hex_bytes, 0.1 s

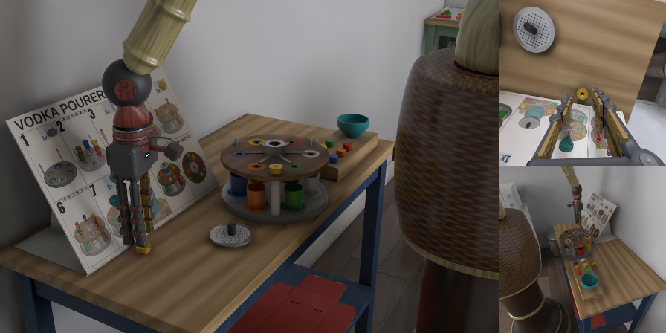R -204 577 1009, 1 100 0, -30 0 -95, 40. Camera 1448, 0 41 91, 100 1 0

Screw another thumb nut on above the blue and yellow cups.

7F880084F800800800D31
